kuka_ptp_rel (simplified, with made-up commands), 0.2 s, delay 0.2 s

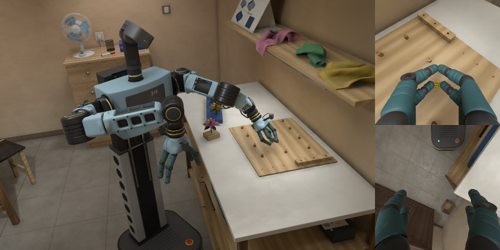R joints 111 34 -95 87 -73 97 143, 504 -140 327, 0 0 -100, 0 100 0, 112, tips 19 -66 131, 19 66 131, -19 66 131, -19 -66 131. L joints 92 -1 125 115 -34 -73 -30, 395 529 77, 62 17 -76, 27 -96 0, 0, tips 19 7 131, 19 -6 131, -19 -14 131, -19 13 131. Torso joints 731. Base. Camera 1199 -626 956, -69 53 -48, 64 76 -8

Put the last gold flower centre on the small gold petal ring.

L: PTP_REL {A1 -0.92, A2 3.99, A3 -0.62, A4 5.27, A5 1.38, A6 -4.77, A7 -1.11}
